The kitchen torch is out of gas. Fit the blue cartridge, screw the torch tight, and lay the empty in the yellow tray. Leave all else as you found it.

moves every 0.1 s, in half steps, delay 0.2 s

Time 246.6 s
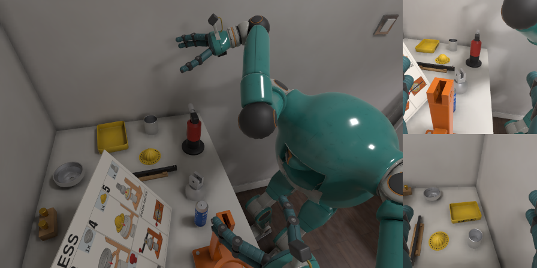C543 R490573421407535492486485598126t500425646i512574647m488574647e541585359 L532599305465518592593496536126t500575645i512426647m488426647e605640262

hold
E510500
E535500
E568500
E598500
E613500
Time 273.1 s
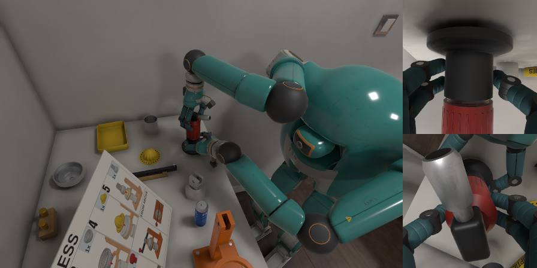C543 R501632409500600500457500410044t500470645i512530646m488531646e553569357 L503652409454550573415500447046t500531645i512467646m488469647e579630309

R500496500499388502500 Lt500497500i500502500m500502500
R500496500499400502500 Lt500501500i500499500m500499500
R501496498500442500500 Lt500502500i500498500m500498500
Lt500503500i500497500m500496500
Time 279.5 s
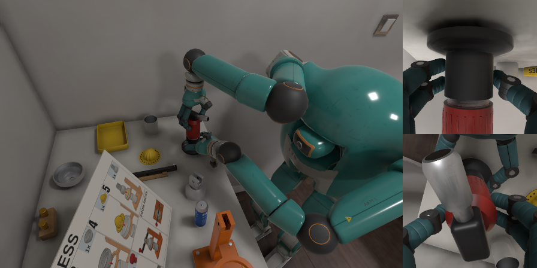C543 R500632409500600500441500419044t500469645i512530646m488531646e554569357 L503652409454550573415500447047t500531645i512467646m488468647e579630309

R500496500499388502500 Lt500490498i500508499m500508499
R500496500497388501500 Lt500498500i500502500m500501500
R502498501500406500500 Lt500501500i500499500m500499500
R500496500500446500500 Lt500502500i500498500m500497500
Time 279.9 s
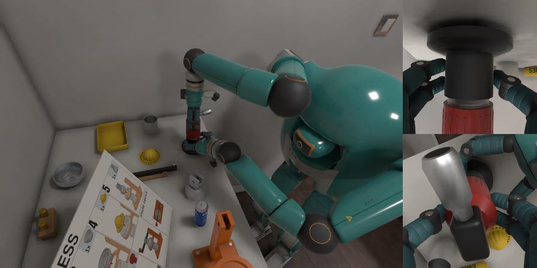C543 R500632409500600500519500402044t500469645i512530646m488531646e554565357 L503652409454550573415500447048t500532645i512467647m488468647e579629309

Lt500503500i500496500m500496500
Lt500506500i500495500m500495500
hold
Li500499500m500498500
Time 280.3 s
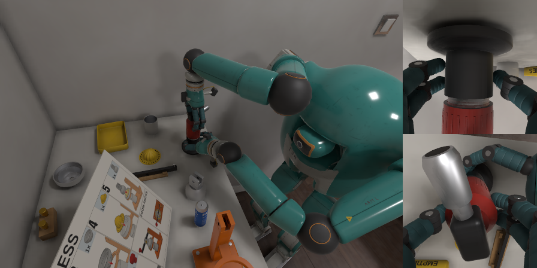C543 R500632409500600500542500409044t500469645i512530646m488531646e554564358 L503652409454550573415500447055t500536646i512463647m488464647e579629309

R501496498500516500500 Lt500504500i500497500m500496500
R501496498500554500500e500502500
R500496500500588500500
R502496501500602500500
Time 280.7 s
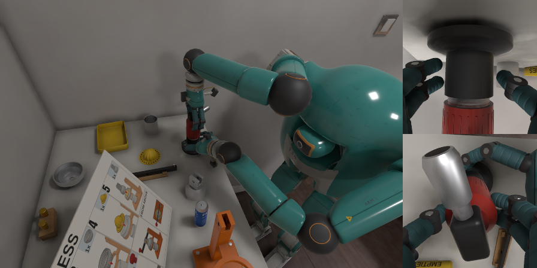C543 R500632409500600500526500403044t500469645i512530646m488531646e554565357 L503652409454550573415500447063t500541646i512460647m488460647e579629309

R502496501501604498500e497516497
R500496500503604499500
R500496500502602501500e498512499 Lt500493500i500507500m500507500
R500496500500602500500 Lt500498500i500501500m500501500
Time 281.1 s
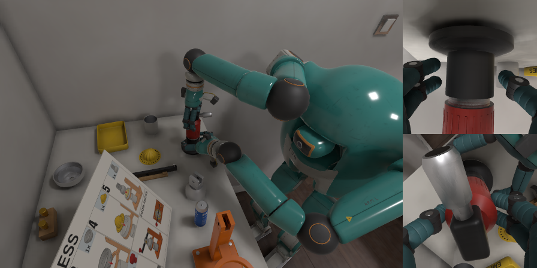C543 R500632409500600500452500412044t500469645i512530646m488531646e554569357 L503652409454550573415500447065t500541646i512459647m488459647e579630309

R502496501500602500500 Lt500488498i500509499m500509499
R500496500500602500500e498508499 Lt500495500i500505500m500505500
R500496500500602500500 Lt500495500i500505500m500505500
R500496500500604500500 Lt500502500i500505500m500505500
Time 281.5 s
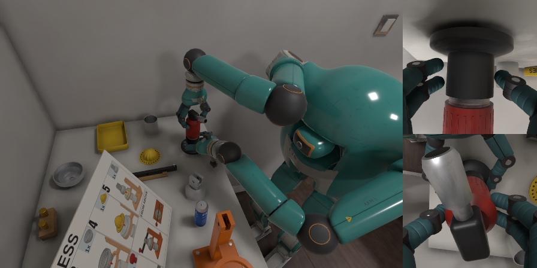C543 R501632409500600500405500468044t500469645i512530646m488531646e553571356 L503652409454550573415500447051t500533645i512466646m488466646e579630309

R500496500500588500500 Lt500493499i500505499m500505499
R501496498500548500500 Lt500481495i500513497m500514497
R503496499500498500500e502494501 Lt500469489i500520494m500521494
R502496501500448500500e501484503 Lt500472490i500519495m500520495
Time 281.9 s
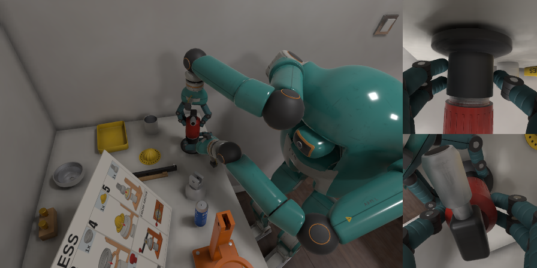C543 R500632409500600500404500526044t500470645i512530646m488531646e553574356 L503652409454550573415500447047t500533645i512469646m488468646e579630309

R500496500500412500500 Lt500474492
R500496500500398500500 Lt500477493i500518496m500519495
R500496500498396499500 Lt500478494i500516496m500518496
R500496500498396499500e501476504 L502502501t500479494m500517496
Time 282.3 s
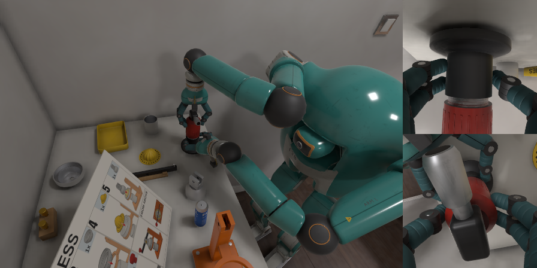C543 R501631409500600500404500474044t500469645i512530646m488531646e553572356 L503652409454550573415500447045t500531645i512469646m488468646e579630309

R500496500499398502500 Lt500480495i500515497m500516497
R500496500499398502500 L502504501i500514497
R501496498500396500500 Lt500480495m500515497
R501494498498396499500 L500506500t500481495
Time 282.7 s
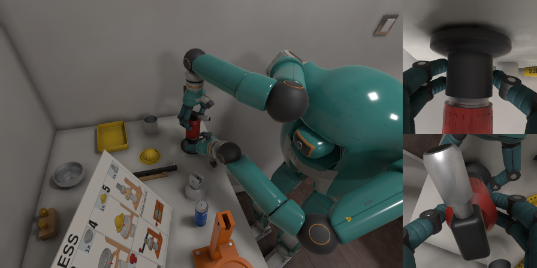C543 R501632409500600500448500415044t500469645i512530646m488531646e554568357 L503653409454550573415500447046t500532645i512469646m488469646e579630309

R501494498497396501500e505476504 L500506500i500513498m500514497
R500494500497396501500
R501494498498412499500 L501506503t500482495
R500498500500452500500
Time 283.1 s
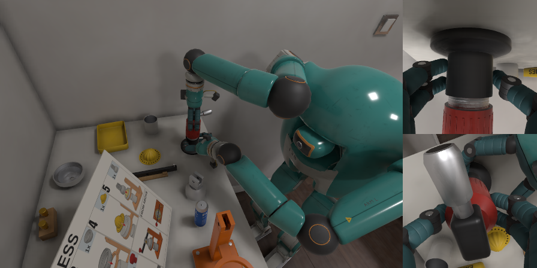C543 R500631409500600500521500402044t500469645i512530646m488531646e554565357 L503653408454550573415500447046t500532645i512469646m488468646e579630309

hold
R501500503500498500500
hold
Li500512497m500513497
